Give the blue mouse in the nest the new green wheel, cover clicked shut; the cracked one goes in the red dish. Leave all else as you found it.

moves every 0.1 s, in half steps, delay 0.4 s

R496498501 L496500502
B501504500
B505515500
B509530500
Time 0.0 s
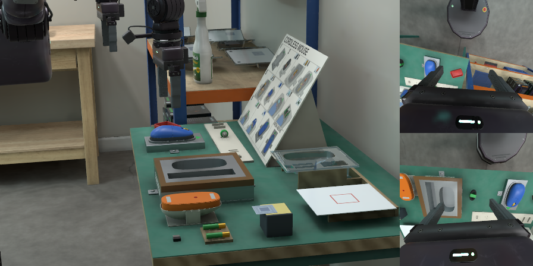C516 R477591622500600500472500596110e412501590 L431574720500600500471500596110e387480781

B513542500
R498494514 L498500514 B516550501
B517554501
B516552500
B514545500
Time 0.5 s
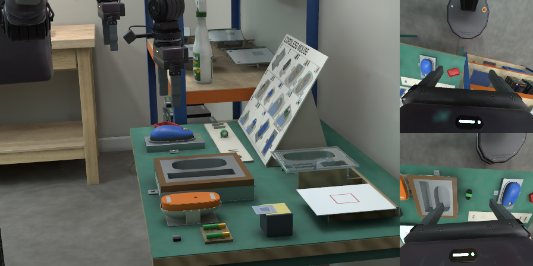C516 R477591630500600501472499596110e412501596 L431574728499600501472499596110e387480788

B511535500
B507522500
L497498494
hold
hold
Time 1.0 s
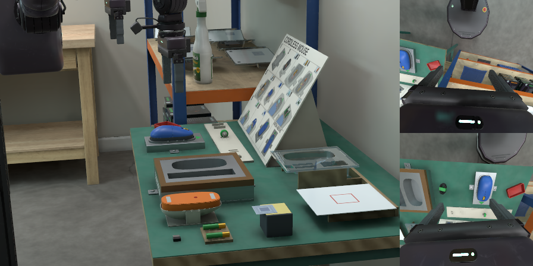C516 R478591661500600500472500596110e413501625 L431574759499600500471500596110e387480817

hold
hold
R497496510
hold
hold
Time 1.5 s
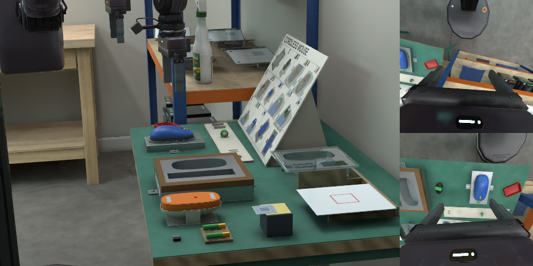C516 R478591663500600500472500596110e413502631 L431574760499600501471499596110e387479823

hold
hold
R498520516500504500460
R501544536500510500500
R502568550500512500500
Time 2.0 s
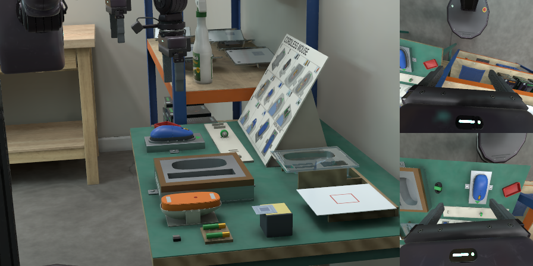C516 R478591664500600500472500596110e413501631 L431574762499600500471500596110e387480823

R503582554500510500500
R502588550500510498500
R501584540500510498500
R499568526502508498500
R498546512502506498500
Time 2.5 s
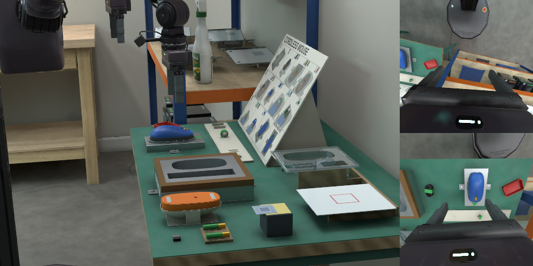C516 R479603672499600500478500598083e420504632 L431574762499600500471500596110e387480823

R497522504
R498504502500500500500
hold
hold
hold
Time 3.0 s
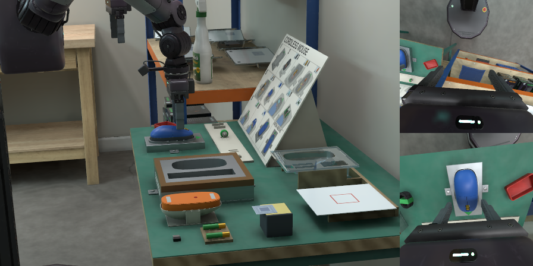C516 R479622679500600500486500599070e433511636 L431574762499600500471500596110e387479823

hold
hold
R496496501
hold
R496498502
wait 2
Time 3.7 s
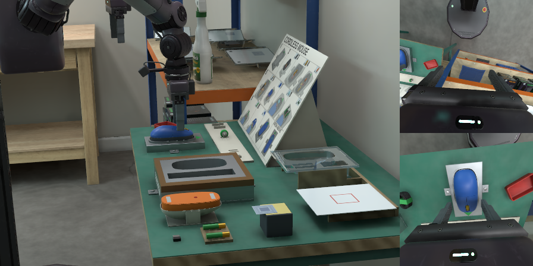C516 R479622679500600500485500599070e433511637 L431574762499600500471500596110e387479823

R498510502
R498522502
R498522502
R498514502
R496506502
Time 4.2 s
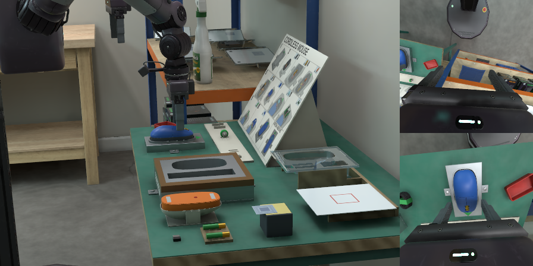C516 R479622680500600500485500599070e433511637 L431574762499600500471500596110e387479823

hold
R496498501
R498498500500500500480
R498498500
hold
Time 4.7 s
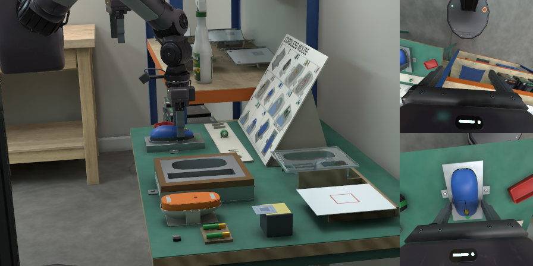C516 R479626680500600500485500599070e436512638 L431574762499600500471500596110e387479823

hold
hold
hold
hold
hold
R496498502500500500504
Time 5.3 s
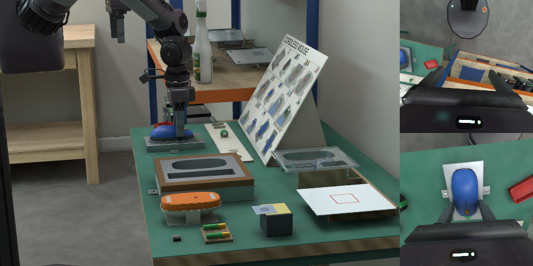C516 R479626680500600500485500599057e436512638 L431574762499600500471500596110e387479823

hold
R494498503
hold
hold
hold
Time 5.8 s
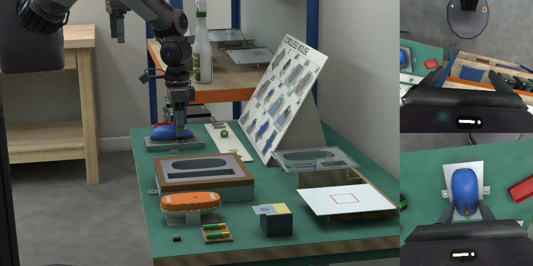C516 R479626680500600500485500599057e436512638 L431574762499600500471500596110e387479823

hold
R495492505
R495486505
R496482502
R496482501
R496488499
R496494499
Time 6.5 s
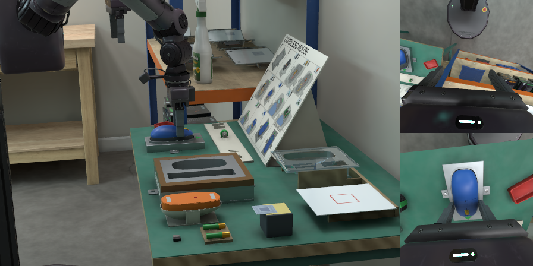C516 R479626680500600500485500599057e436512638 L431574761499600500471500596110e387480823

hold
hold
hold
hold
R500498502
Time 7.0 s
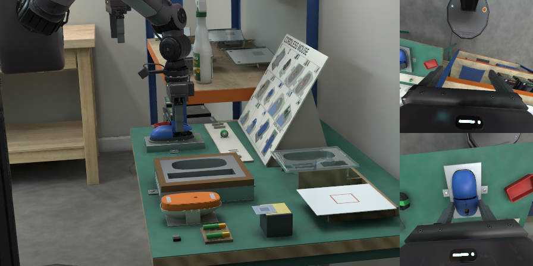C516 R479623680500600500485500599057e434511637 L431574762499600500471500596110e387479823

R500498500
hold
R498498500
hold
hold
R503482492
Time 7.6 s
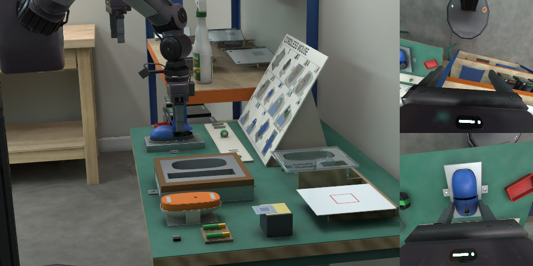C516 R479623680500600500485500599057e434511637 L431574762499600500471500596110e387479823

R509470479
R516476452e478494487
R519488425e475500481
R518498419e479506480
R517506427
R511520444
R507536461
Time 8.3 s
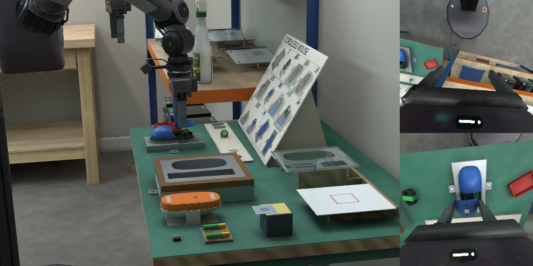C516 R482619674500600500485500599057e431510635 L431574762499600500471500596110e387480823

R503554475
R500560488
R499544496
R498524500500500498513
R498508502
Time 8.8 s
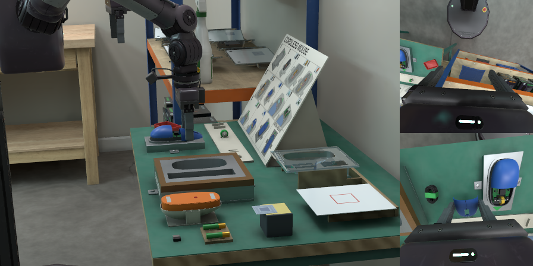C516 R486625656499600500485500599057e429515631 L431574762499600500471500596110e387479823

hold
hold
hold
hold
R496498501
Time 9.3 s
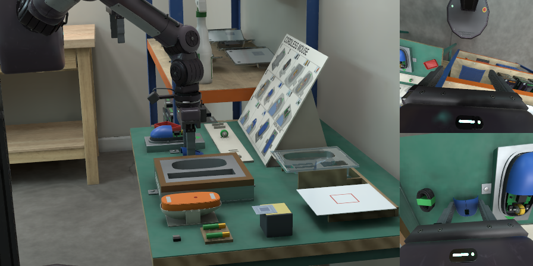C516 R487634655500600500485500599057e431519631 L431574762499600500471500596110e387479823

hold
hold
hold
R498472500
R498448502
R496440513
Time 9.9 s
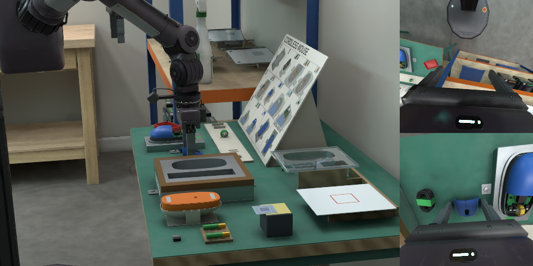C516 R486634655500600500485500599070e431519631 L431574762499600500471500596110e387479823

R493448523500500500460
R493460541500500500460e504476516
R489472558500500500460
R488484578
R487496588
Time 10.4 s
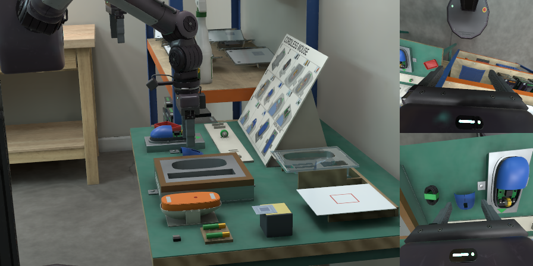C516 R486624656501600500485500599070e428515630 L431574762499600500471500596110e387479823

R487510576500500500463
R491518556
R494522529
R495520511
R496512501
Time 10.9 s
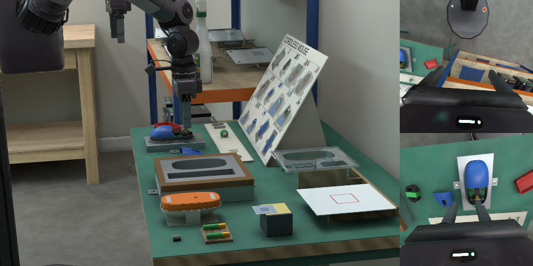C516 R484620675500600500485500599036e432511636 L431574762499600500471500596110e387479823

hold
hold
R498496502500500500486
hold
hold
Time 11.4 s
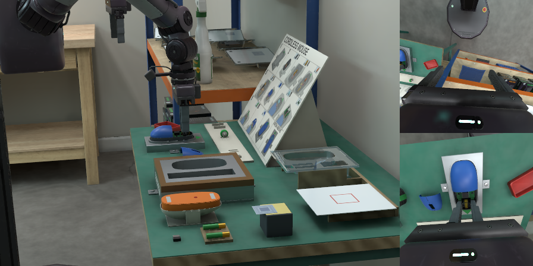C516 R483625680500600500485500599020e437512640 L431574761499600500471500596110e387479823

hold
hold
hold
hold
hold
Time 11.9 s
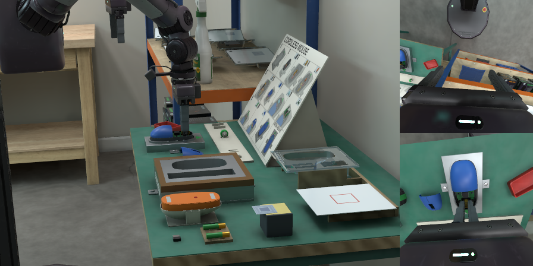C516 R483625681500600500485500599007e437512640 L431574762499600500471500596110e387479823

R498488500
R496478502
R493470511502500500500
R489470524504500498500
R480478547512502497500
R471488570517502494500
R463494587519502494500
R459498594519502494500
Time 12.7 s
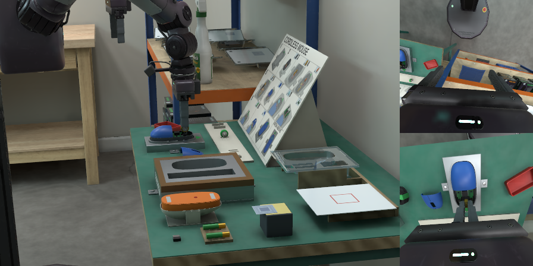C516 R483621681500600501485499599007e436510639 L431574762499600500471500596110e387479823

R461502592519502494500
R465504587519500494500
R471512570519500494500
R479520553519502494500
R486528532515502494500
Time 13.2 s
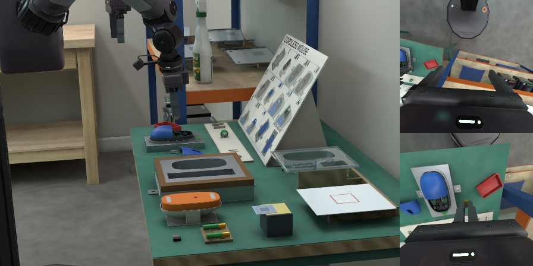C516 R476618701506599515487486598007e434512637 L431574762499600500471500596110e387479823

R494530513
R497518504504500498500
hold
R496498501500500500500
hold
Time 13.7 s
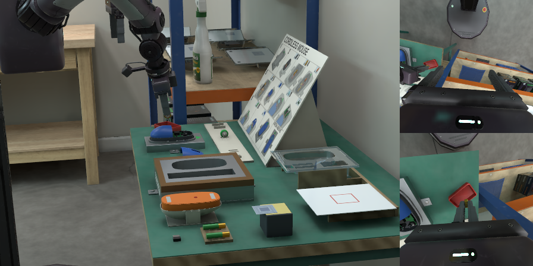C516 R469624718512594532486470594007e439518637 L431574762499600500471500596110e387479823

R498500500
R500512500
R498522500
R498522500
R498514502500500500513
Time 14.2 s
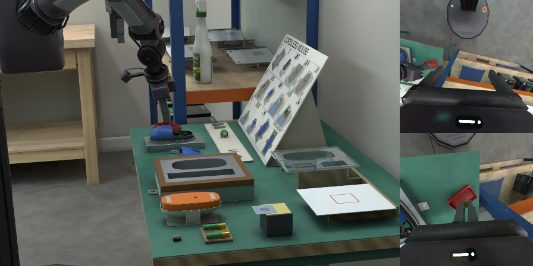C516 R469625718513594532486469594007e439518637 L431574762499600500471500596110e387479823

hold
R496500501
hold
hold
hold
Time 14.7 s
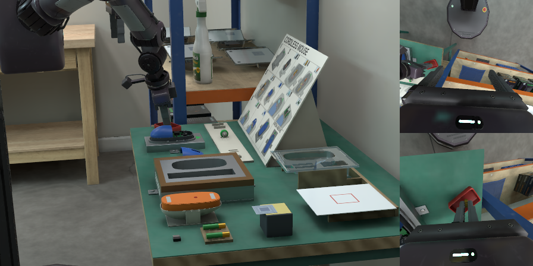C516 R469630718512594532486469594007e441520639 L431574762499600500471500596110e387479823

hold
hold
R500478498494498501500
R503460494486498504500
R513458488485498506500
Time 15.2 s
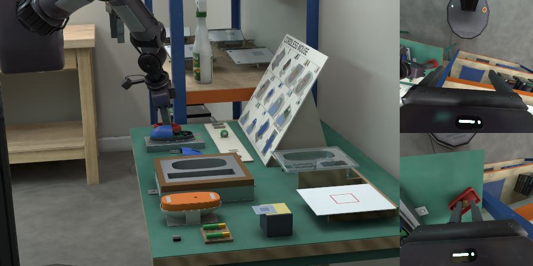C516 R469630718513594533486469594020e441520639 L431574762499600500471500596110e387479823

R528466482485500506500
R547476472485500506500
R560486462487498506500
R573494453486498504500
R582500447484498504500
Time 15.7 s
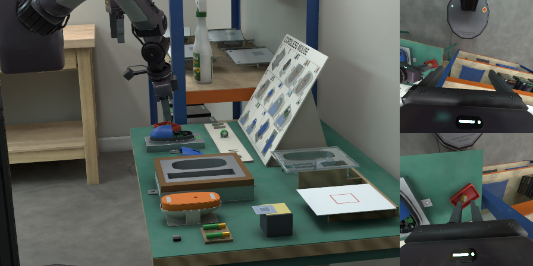C516 R471624717510596525486476596020e441515641 L431574762499600500471500596110e387479823

R584500449484500504500e531504540
R585500451484500504500e534510542
R579504452484498504500e535510550
R571508457486498504500e536518548
R549514470492500503500e527528525
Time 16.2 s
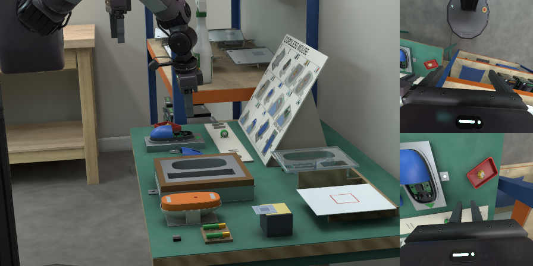C516 R489621705504599512486489598020e444510649 L431574761499600500471500596110e387479823

R526518483e518526512
R509512491
hold
hold
hold
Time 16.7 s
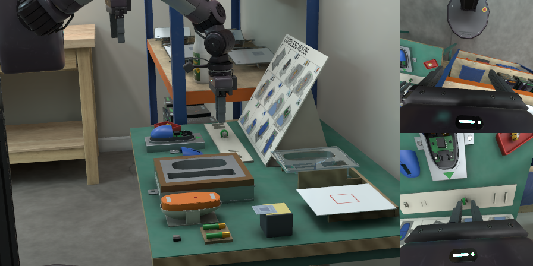C516 R510624693499600500485499599020e453516659 L432574762499600500471500596110e387480823

R496512502
R496524502
R496522502
R498512502500500498500
hold
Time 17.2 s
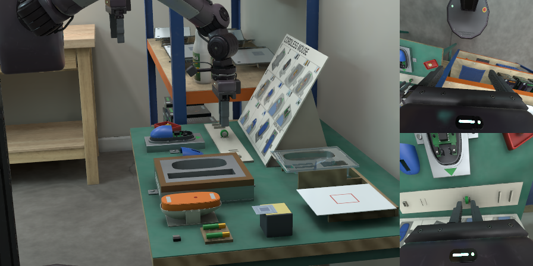C516 R510625692499600500485500599020e454516659 L431574762499600500471500596110e387480823

R496500501
hold
R498498500500500500487
hold
hold
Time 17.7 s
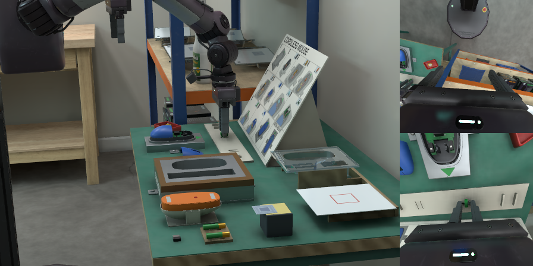C516 R510630692500600500485500599020e455518659 L431574762499600500471500596110e387480823

hold
hold
hold
hold
R496498502500500500497
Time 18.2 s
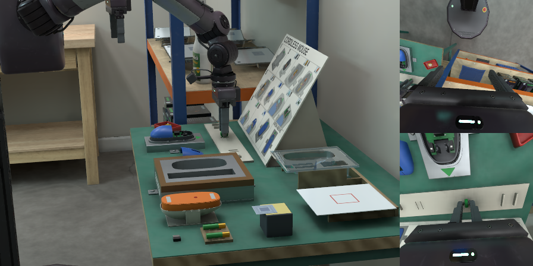C516 R510630692500600500485500599007e455518659 L431574762499600500471500596110e387480823

hold
hold
hold
hold
hold
hold
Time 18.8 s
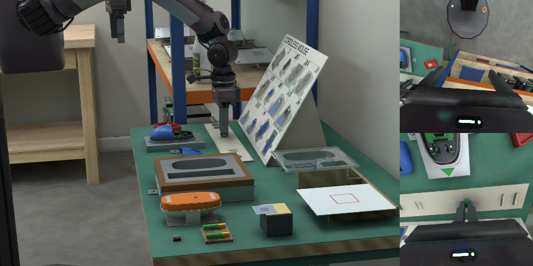C516 R510630692500600500485500599007e455518659 L431574762499600500471500596110e387480823

R494498501
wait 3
R494486501
R494472501
R490456497
R483448494
R466456488
R449472478
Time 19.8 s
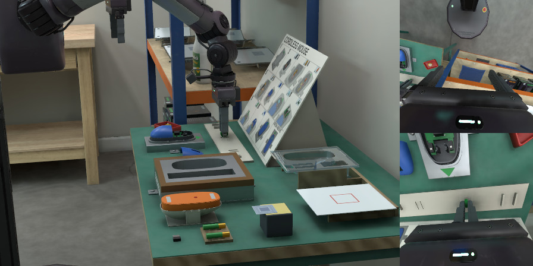C516 R510628692500600500485500599007e454517659 L432574762499600500471500596110e387480823

R429486467498500500500
R415494462
R415502464
R426508471
R454518484
